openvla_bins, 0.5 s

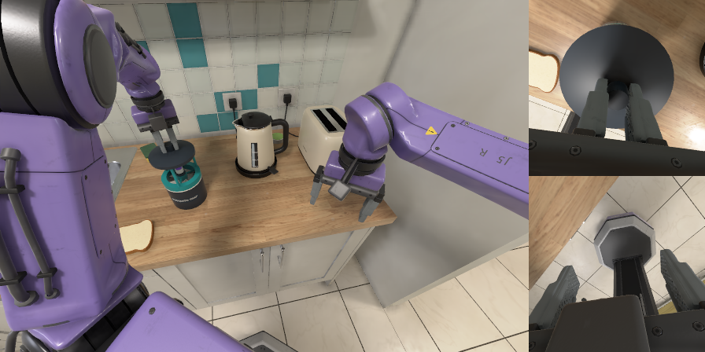R 161 64 428, 0 70 71, 90 31 -31, 94. L -277 -88 568, -1 69 72, 88 -33 33, 23. Base. Camera 1483, 0 -71 -71

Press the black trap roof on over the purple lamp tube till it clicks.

128 128 128 128 128 128 255 128 123 124 128 128 128 1 128 128 128
